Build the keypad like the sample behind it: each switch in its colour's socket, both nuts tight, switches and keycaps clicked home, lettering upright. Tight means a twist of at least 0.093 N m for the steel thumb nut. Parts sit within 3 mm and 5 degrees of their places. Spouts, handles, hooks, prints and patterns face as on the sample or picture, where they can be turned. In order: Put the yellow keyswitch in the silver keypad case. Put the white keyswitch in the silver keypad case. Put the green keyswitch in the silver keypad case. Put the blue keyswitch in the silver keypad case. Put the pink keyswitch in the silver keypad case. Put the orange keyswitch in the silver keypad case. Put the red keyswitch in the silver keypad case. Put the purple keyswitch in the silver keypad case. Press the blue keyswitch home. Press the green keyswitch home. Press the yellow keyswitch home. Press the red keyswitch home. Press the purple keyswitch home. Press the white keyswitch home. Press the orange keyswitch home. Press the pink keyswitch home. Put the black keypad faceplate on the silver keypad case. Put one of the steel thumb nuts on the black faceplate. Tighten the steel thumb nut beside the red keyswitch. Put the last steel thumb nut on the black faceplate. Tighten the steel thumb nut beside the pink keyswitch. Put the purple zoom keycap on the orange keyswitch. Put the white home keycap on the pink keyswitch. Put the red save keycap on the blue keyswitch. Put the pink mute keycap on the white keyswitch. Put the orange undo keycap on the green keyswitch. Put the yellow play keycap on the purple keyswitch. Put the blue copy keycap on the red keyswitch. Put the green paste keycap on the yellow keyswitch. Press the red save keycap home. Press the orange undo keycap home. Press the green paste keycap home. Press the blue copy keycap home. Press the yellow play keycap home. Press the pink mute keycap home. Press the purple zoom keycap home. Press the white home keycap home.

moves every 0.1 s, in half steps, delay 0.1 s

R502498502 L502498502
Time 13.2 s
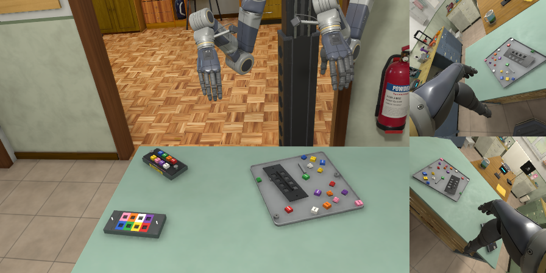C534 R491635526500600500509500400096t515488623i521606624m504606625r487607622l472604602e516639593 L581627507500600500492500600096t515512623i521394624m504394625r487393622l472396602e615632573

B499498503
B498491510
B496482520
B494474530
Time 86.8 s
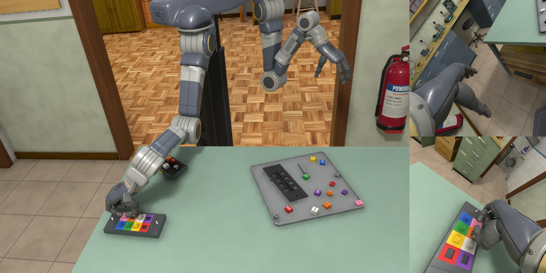C534 R414689436499600500402499522003t517534606i518559608m506545563r490543556l478542551e461659503 L602658569500600500427500569096t515512623i521394624m504394625r487393622l472396602e553673610

Rt500496500i500504500
Rt500496500i499504500
Rt500498500i499504500m500499504r500499504l501498502
Rm500498507l500499503
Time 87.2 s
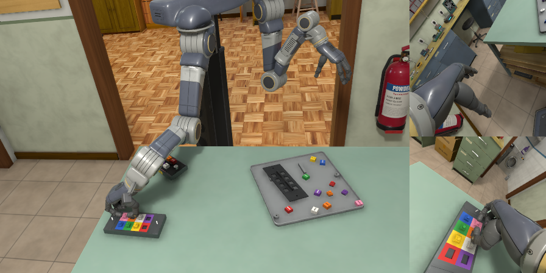C534 R414689436499600500402499522009t517529606i518563608m506545563r490543556l478542551e461659503 L602658569500600500427500569096t515512623i521394624m504394625r487393622l472396602e553673610

Rm500499507r500499503
Rr500500502l500499502
Rr500500502l500500502
hold
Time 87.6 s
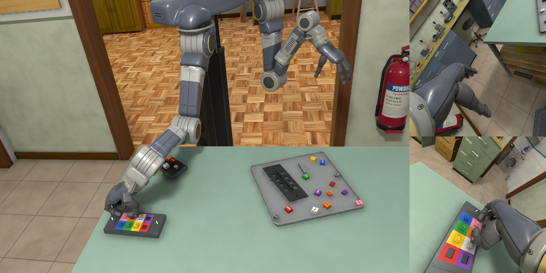C534 R414689436499600500402499522010t517529606i518564608m506543570r490542561l478540555e461659503 L602658569500600500427500569096t515512623i521394624m504394625r487393622l472396602e553673610

Rt501500501r500500502l500500502
Ri500501499r500499501
R500490502r500499501
R504478502500498500500l501499501
R524456502500490500500m500500502r500500502l501500501e498500502
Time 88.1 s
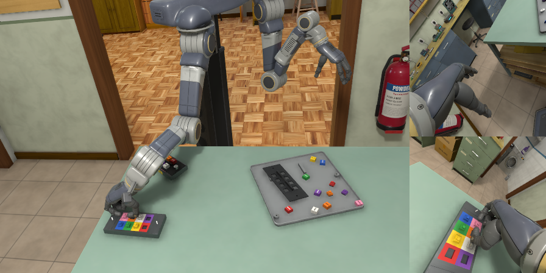C534 R414687436499600500402499522010t518529607i518565607m506543570r490541562l478540556e461659503 L602658569500600500427500569096t515512623i521394624m504394625r487393622l472396602e553673610

R552442504500480500500m500500503r500500502l501499502e505506508
R585452506500468500500i500499501r500500502l500500502e519516519
R611472506500458500500m500500502r500500502e530524528
R623486508500452500500l500500501e532526534
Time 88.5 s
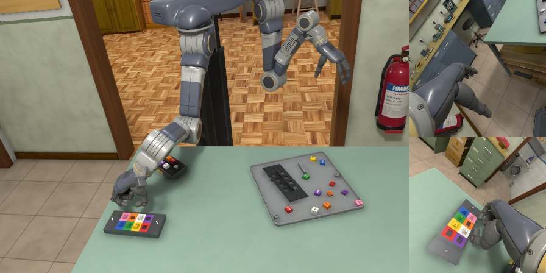C534 R428677437499600500400499502010t518529607i517565608m506543573r490541564l478539559e465662507 L602658569500600500427500569096t515512623i521394624m504394625r487393622l472396602e553673610

R625496508500452498500r500499501e528524534
R623500508500452498500
R623500508500452500500
R623498506502452500500
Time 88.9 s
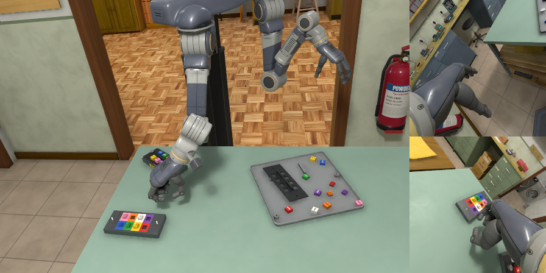C534 R460677438499600500408499461010t518529607i518564608m506543574r490540566l478539559e471667514 L602658569500600500427500569096t515512623i521394624m504394625r487393622l472396602e553673610

R623498506502452498500
R623498506500452498500
R623498506500452498500
R623498508500452498500
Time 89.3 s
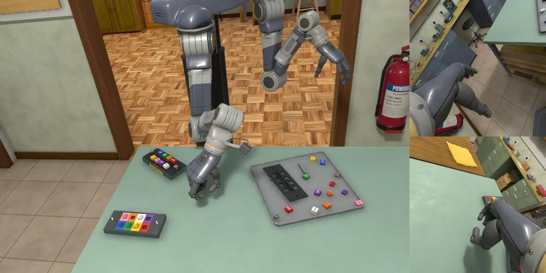C534 R484676439499600500425499434010t518529607i518564608m506543574r490540566l478539559e476668516 L602658569500600500427500569096t515512623i521394624m504394625r487393622l472396602e553673610

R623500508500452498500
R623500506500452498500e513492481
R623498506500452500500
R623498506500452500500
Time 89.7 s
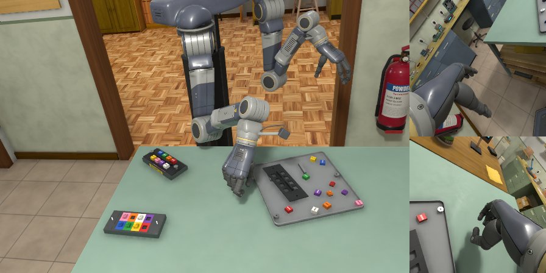C534 R512677441499600500455500411010t518529607i518564608m506543574r490540566l478539559e479666513 L602658569500600500427500569096t515512623i521394624m504394625r487393622l472396602e553673610

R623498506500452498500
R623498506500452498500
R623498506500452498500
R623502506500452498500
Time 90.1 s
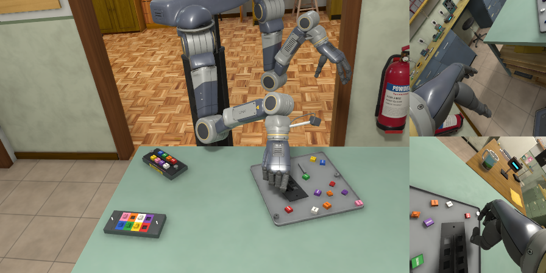C534 R540677442499600500490500400010t518529607i518564608m506543574r490540566l478539559e486663506 L602658569500600500427500569096t515512623i521394624m504394625r487393622l472396602e553673610

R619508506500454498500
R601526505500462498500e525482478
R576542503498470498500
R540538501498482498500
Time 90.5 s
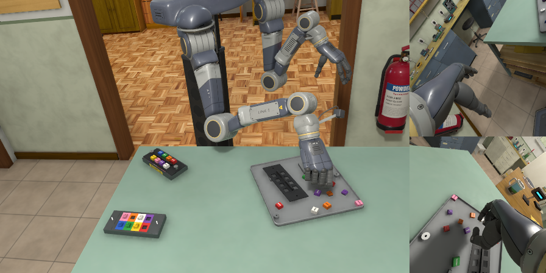C534 R564681444499600500522501403010t518529607i518564608m506543574r490540566l478539559e493659501 L602658569500600500427500569096t515512623i521394624m504394625r487393622l472396602e553673610

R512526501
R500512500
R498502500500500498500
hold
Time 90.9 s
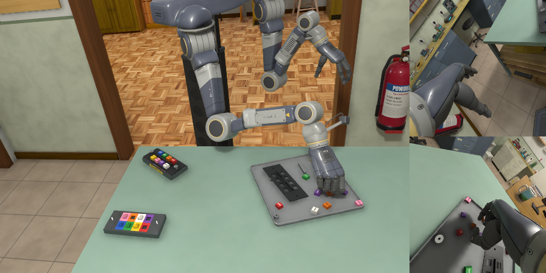C534 R568686444499600500528500404010t518529607i518564608m506543574r490540566l478539559e493659502 L602658569500600500427500569096t515512623i521394624m504394625r487393622l472396602e553673610

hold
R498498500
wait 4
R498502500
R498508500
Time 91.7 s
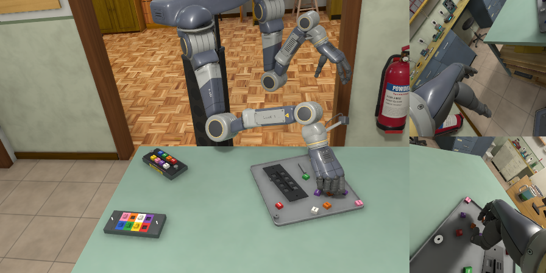C534 R568686443500600500528500404010t518529607i518564608m506543574r490540566l478539559e493659502 L602658569500600500427500569096t515512623i521394624m504394625r487393622l472396602e553673610

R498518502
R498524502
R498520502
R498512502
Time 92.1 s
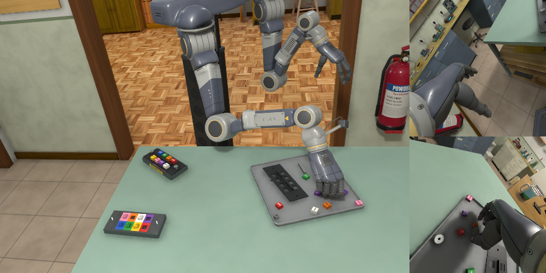C534 R567691443500600500528500404010t518529607i518564608m506543574r490540566l478539559e492660504 L602658569500600500427500569096t515512623i521394624m504394625r487393622l472396602e553673610

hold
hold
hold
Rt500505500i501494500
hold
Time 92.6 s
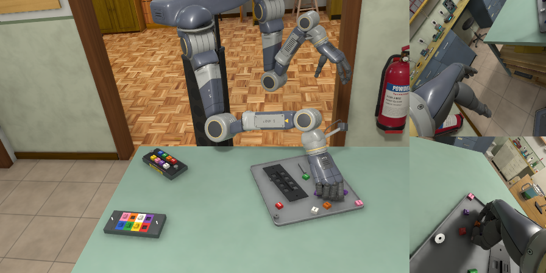C534 R567692443500600500528500404008t518530607i518563608m506543574r490540566l478539559e492661504 L602658569500600500427500569096t515512623i521394624m504394625r487393622l472396602e553673610

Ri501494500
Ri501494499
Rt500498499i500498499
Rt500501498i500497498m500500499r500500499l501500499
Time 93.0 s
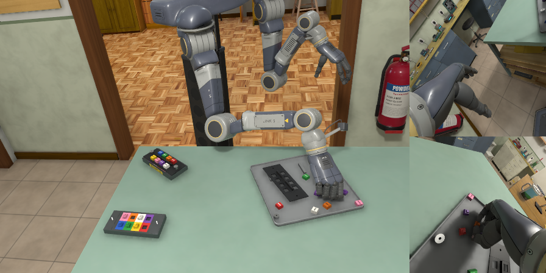C534 R567692443500600500528500404003t518533607i519558609m506543574r490540566l478539559e492661504 L602658569500600500427500569096t515512623i521394624m504394625r487393622l472396602e553673610

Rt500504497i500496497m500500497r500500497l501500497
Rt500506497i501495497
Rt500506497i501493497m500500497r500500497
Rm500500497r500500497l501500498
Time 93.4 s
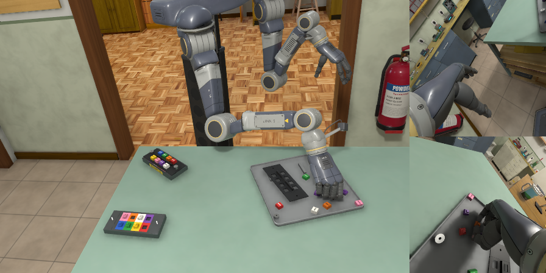C534 R567692443500600500528500404003t518533606i518558608m507543571r490540563l479539556e492661504 L602658569500600500427500569096t515512623i521394624m504394625r487393622l472396602e553673610

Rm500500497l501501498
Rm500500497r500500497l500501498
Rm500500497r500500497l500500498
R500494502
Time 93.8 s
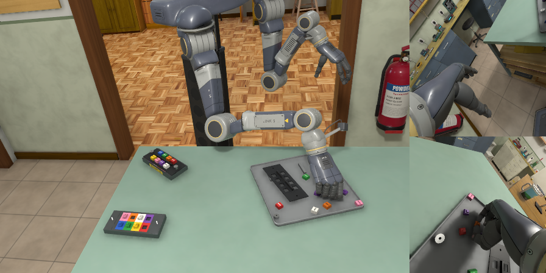C534 R567692443500600500528500404002t518533606i518558609m507543567r490540560l479540554e492661504 L602658569500600500427500569096t515512623i521394624m504394625r487393622l472396602e553673610

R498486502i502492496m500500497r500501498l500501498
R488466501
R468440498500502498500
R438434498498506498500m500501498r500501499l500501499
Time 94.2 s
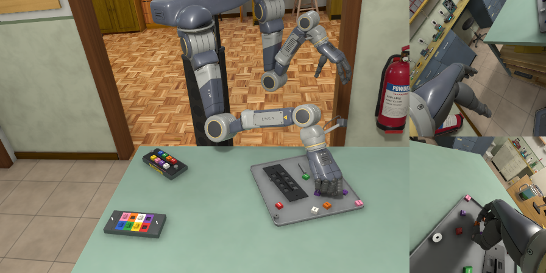C534 R564684443501600500527500404002t518533606i519558609m507543564r490541558l479541552e491660503 L602658569500600500427500569096t515512623i521394624m504394625r487393622l472396602e553673610

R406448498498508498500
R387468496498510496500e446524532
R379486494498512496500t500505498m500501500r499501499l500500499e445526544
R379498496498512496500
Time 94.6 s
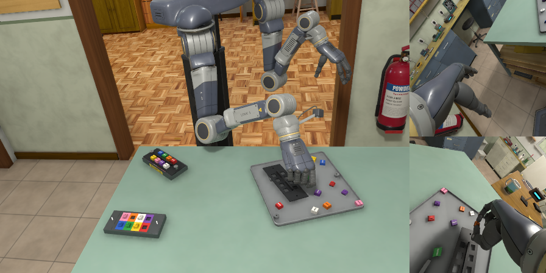C534 R541676442503600497520497402003t518533606i519558609m507545563r490541557l478542551e480665510 L602658569500600500427500569096t515512623i521394624m504394625r487393622l472396602e553673610

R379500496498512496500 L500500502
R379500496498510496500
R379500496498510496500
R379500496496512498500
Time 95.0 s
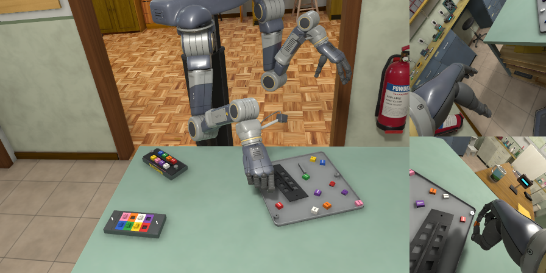C534 R514677440507600495511494401003t518533607i519558609m507545563r490542556l478542551e474670524 L602658569500600500427500569096t515512623i521394624m504394625r487393622l472396602e553673610

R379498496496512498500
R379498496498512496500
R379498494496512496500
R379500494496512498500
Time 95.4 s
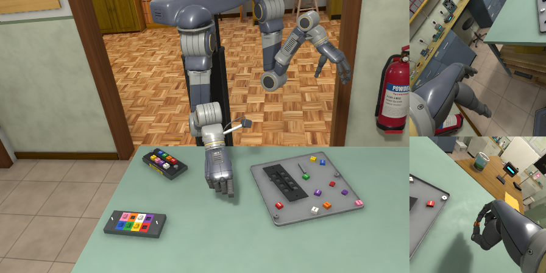C534 R487676438509599491502491400003t518533607i519558609m507545563r490542556l478542551e472672532 L602658569500600500427500569096t515512623i521394624m504394625r487393622l472396602e553673610

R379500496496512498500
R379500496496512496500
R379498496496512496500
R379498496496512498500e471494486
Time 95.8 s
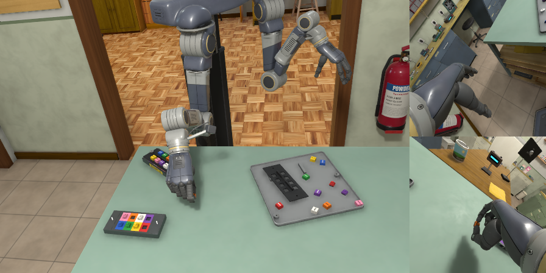C534 R460677437511599488493488401003t518533607i519558609m507545563r490542556l478542551e470672531 L602658569500600500427500569096t515512623i521394624m504394625r487393622l472396602e553673610

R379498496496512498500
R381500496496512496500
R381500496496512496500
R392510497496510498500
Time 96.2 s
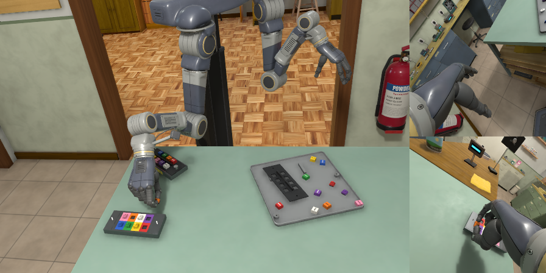C534 R434677435512598484483486402003t518533607i519558609m507545563r490542556l478542551e462669527 L602658569500600500427500569096t515512623i521394624m504394625r487393622l472396602e553673610

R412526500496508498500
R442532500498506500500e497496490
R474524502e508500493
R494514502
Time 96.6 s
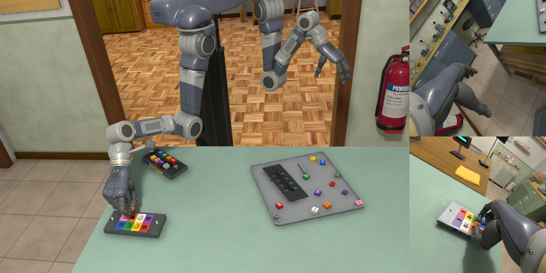C534 R420683434512598482479485403003t518533607i519558609m507545563r490542556l478542551e460668524 L602658569500600500427500569096t515512623i521394624m504394625r487393622l472396602e553672610

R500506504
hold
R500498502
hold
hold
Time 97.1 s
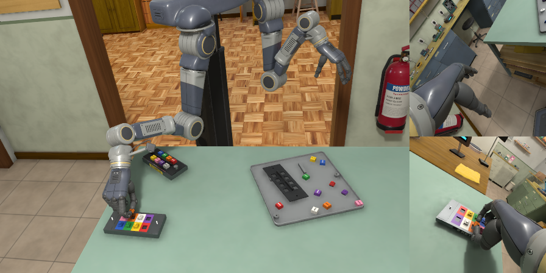C534 R420684434512598482479485403003t518533607i519558609m507545563r490542556l478542551e461668524 L602658569500600500427500569096t515512623i521394624m504394625r487393622l472396602e553673610

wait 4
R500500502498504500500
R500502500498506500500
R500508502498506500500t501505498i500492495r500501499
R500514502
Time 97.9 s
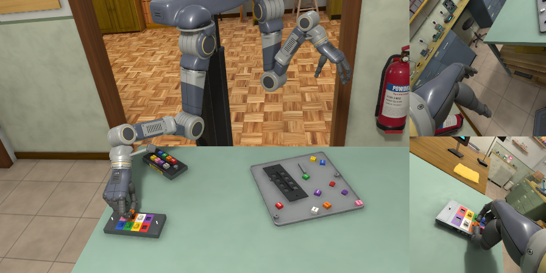C534 R420684434511597481476484404003t518533607i519558609m507545563r490542556l478542551e462669525 L602658569500600500427500569096t515512623i521394624m504394625r487393622l472396602e553673610

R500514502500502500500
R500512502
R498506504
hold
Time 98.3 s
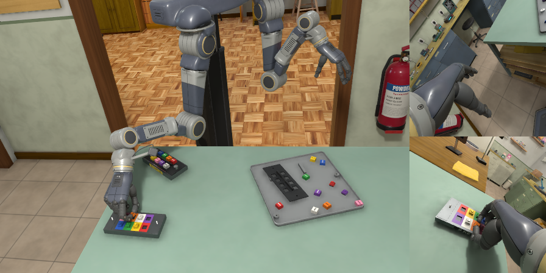C534 R420688434511597480475483405004t519533607i518557608m507545563r490543556l478542551e463669526 L602658569500600500427500569096t515512623i521394624m504394625r487393622l472396602e553673610

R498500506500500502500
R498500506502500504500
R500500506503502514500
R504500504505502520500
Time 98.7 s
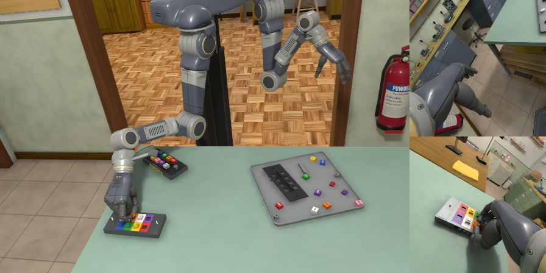C534 R420688434508598481475484405004t519533607i518557608m507545563r490543556l478542551e463670527 L602658569500600500427500568096t515512623i521394624m504394625r487393622l472396602e553673610

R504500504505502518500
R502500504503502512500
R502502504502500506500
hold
